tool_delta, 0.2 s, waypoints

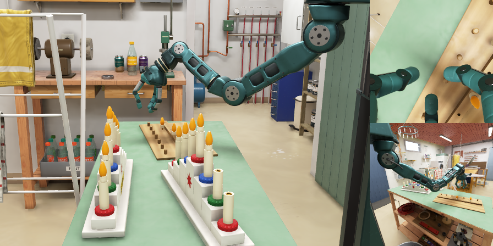R -140 349 1564, -25 97 2, 95 25 17, 38, tips 0 -27 152, 24 14 152, -24 14 152. Base. Camera 479, 0 25 97, 100 -1 0

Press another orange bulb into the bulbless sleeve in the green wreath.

R544531513494500503499t500500500i500500500m499500500 B500500500
